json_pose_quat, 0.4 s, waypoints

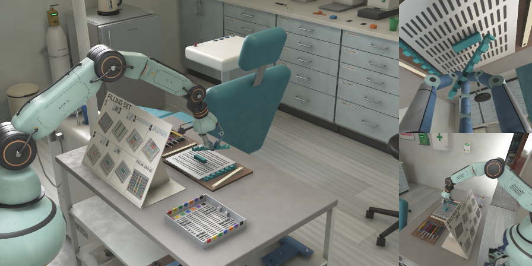R 690 -94 82, 33 -2 -94, 79 56 26, 9, tips 0 -15 146, 10 6 144, -10 6 144. Base. Camera -466 -1467 1015, 56 70 -44, 77 -63 -3
{"arm": {"position": [0.690, -0.094, 0.082], "rotation": [0.152, 0.464, 0.870, 0.069], "gripper": 0.009, "thumb": [0.000, -0.015, 0.146], "index": [0.010, 0.006, 0.144], "middle": [-0.010, 0.006, 0.144]}, "base": [0.000, 0.000, 0.000]}

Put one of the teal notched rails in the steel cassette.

{"arm": {"position": [0.610, -0.213, 0.098], "rotation": [0.182, 0.270, 0.945, -0.008], "gripper": 0.000, "thumb": [0.000, -0.008, 0.143], "index": [0.006, 0.000, 0.141], "middle": [-0.006, 0.001, 0.141]}}
